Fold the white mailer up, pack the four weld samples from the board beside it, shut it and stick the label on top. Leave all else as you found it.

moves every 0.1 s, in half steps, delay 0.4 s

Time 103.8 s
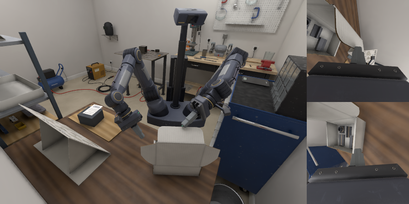C534 R491630370557578473418555485000e472553457 L534599358427549452459413473000e620551449

L500540498
L500538492
L501534486
L499534482
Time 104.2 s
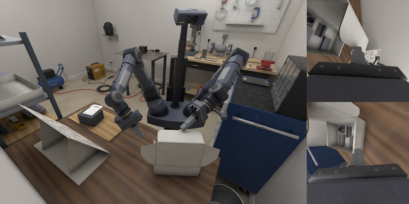C534 R491630370557578473418555485000e472553457 L534607360427550453458413473000e621552447

L499532480
L499528480
L501516486
hold
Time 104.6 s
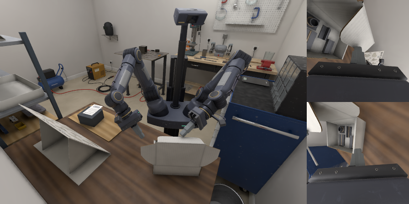C534 R491630370557578473418555485000e472553457 L534615357427550453458413473000e622554441

hold
hold
R498496496506510494540 L509488521
R495494490515522487540 L520472537
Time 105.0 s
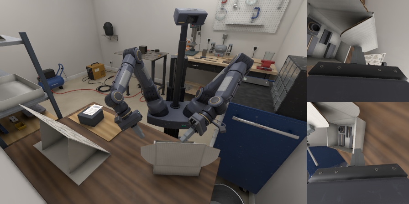C534 R491630370557578473418555485000e472553457 L534618354427550453458413473000e622556437

R491494485525534481540 L538466540
R489492479531542476540 L558472533
R487492475534546472540 L583484515
R487490477534546472540 L598494498
R487492477534548472529 L607502488504498502500
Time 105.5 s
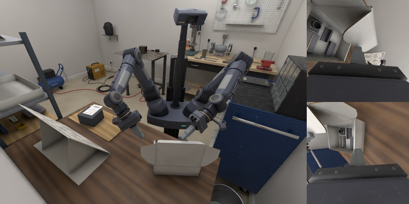C534 R490629369558576473420560498013e472554455 L537614359427550453458413473000e624553445

R489492477534548472500 L605506484512492507540
R487490477536548472500e507508476 L593514477529480514540
R487490475536548472500 L578520472545470521540
R487492475534548472500 L556526471555464523540
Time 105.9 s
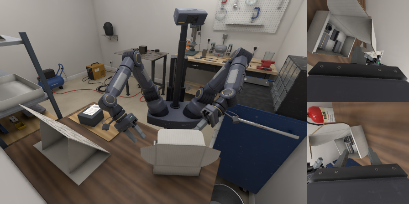C534 R488628364563572471436569534063e472556451 L552612361428550453458413473000e629552453

R485492475534548472500 L540524474557462525540
R486490473534548472500 L527524476555462525540
R490490469536548472500 L524524471555460525540
R490490459534546472500 L520522463555460525540
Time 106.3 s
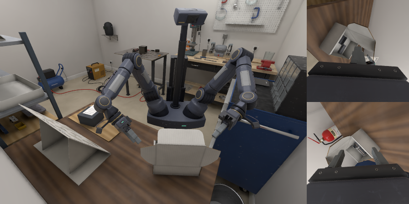C534 R485626359566567467469565569078e473557446 L572615356429552453471417451000e631553454

R493492446529540476500 L515520453551466523528
R500494428519526485500 L502514428535476516500
R509498416508512494500 L491508411520486509500
R510500426 L487502419
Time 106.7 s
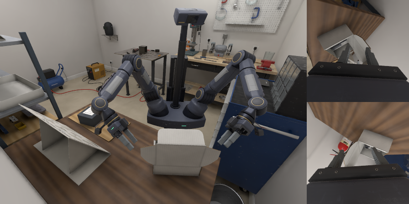C534 R482624351566562459514544589078e473560441 L579621349432558457508447416058e630555445

R509498446 L485498439
R505496474 L492496469
L498496492
hold
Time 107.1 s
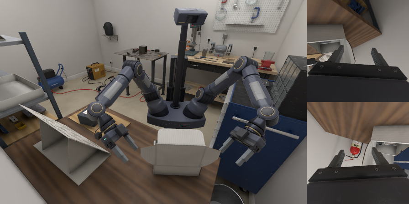C534 R482624338565562456532530590078e475566432 L580624336432561460526469409079e627560433

hold
R512498499 L486500497
R522498497 L472500496
R524500505 L474500505
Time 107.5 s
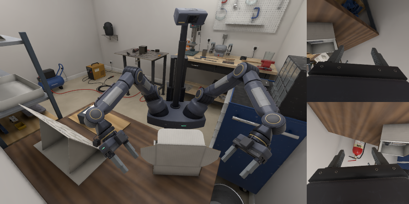C534 R483624330565562456532531590078e475570427 L578623327432561460526469409079e625564426

R517498515 L483498517
R515496525 L488498527
R516498529 L488498531
R520498531500494500500 L482498533500506500500
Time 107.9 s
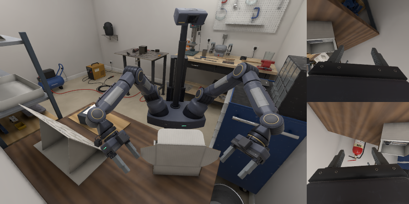C534 R486624330565561456532531590078e476569427 L575624326432561460526469409079e623564425

R526498532500486498500 L476498533500512500500
R530498530500482498500 L474498533500516500500
R532498528500480500500 L470498532500518500500
R539496524496478502500e512500497 L464496530498522500500
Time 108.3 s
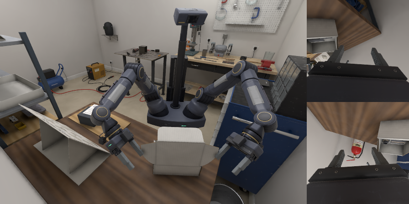C534 R489624334565562456532531590078e477565432 L572624331432561460526469409078e624562429

R543494522492476502500 L458496528494526498500
R547494519486472503500 L457492522486530495500
R547490515480466507500 L453490519478534495500
R547488513473462511500 L451488515472538494500
